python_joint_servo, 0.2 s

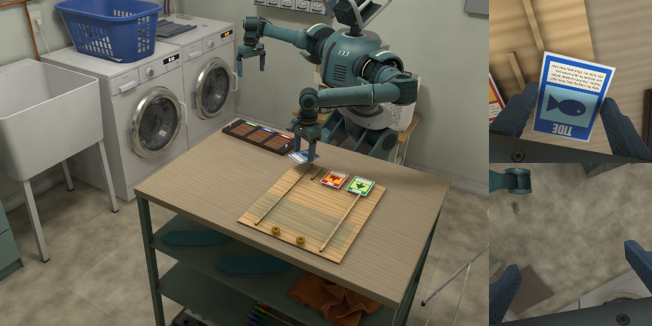R joints 97 59 -75 116 -76 107 -39, 382 -244 160, -1 1 -100, 99 16 -1, 110. L joints 116 59 -119 97 -79 82 38, 471 341 68, 1 1 -100, 8 -100 -1, 67. Torso joints 313. Base. Camera 1259 1448 875, -38 -76 -53, -90 44 1
right.servo_j([1.695, 1.023, -1.306, 2.033, -1.328, 1.868, -0.677])
right.gripper.move(0.110)
left.servo_j([2.022, 1.034, -2.085, 1.691, -1.371, 1.429, 0.661])
left.gripper.move(0.067)
torso.move(0.313)
base.move(0.000, 0.000, 0.000)

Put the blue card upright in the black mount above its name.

right.servo_j([1.695, 1.024, -1.306, 2.033, -1.329, 1.867, -0.677])
left.servo_j([1.982, 0.962, -2.034, 1.713, -1.368, 1.419, 0.364])
left.gripper.move(0.063)
